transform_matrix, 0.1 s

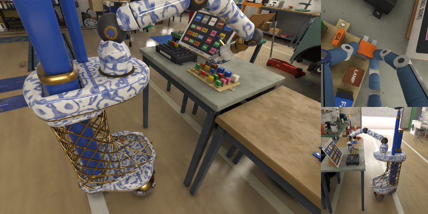R 619 -71 905, 0 71 -71, 100 -1 -1, 15, tips 0 -37 146, 5 2 146, -5 2 147. Base. Camera -129 -655 1254, 44 64 -63, 85 -52 7
matrix: 0.015 1.000 0.002 0.619 0.706 -0.012 0.709 -0.071 0.708 -0.010 -0.706 0.905; gripper: 0.015; thumb: 0.000 -0.037 0.146; index: 0.005 0.002 0.146; middle: -0.005 0.002 0.147
base: 0.000 0.000 0.000

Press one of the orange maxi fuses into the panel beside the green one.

matrix: 0.015 1.000 0.002 0.619 0.706 -0.012 0.708 -0.071 0.708 -0.009 -0.706 0.905; gripper: 0.034; thumb: 0.000 -0.008 0.134; index: -0.029 -0.017 0.114; middle: 0.029 -0.017 0.114
